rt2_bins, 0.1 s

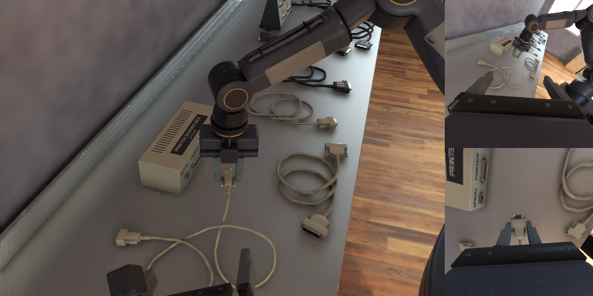R 569 -179 93, 3 -8 -100, -94 -34 0, 31. L 485 194 274, 20 -92 -34, -89 -31 33, 110. Camera 352 499 711, 25 -75 -61, -95 -33 1

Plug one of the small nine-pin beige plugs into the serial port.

0 132 125 125 128 128 157 255 128 128 128 128 128 128 0
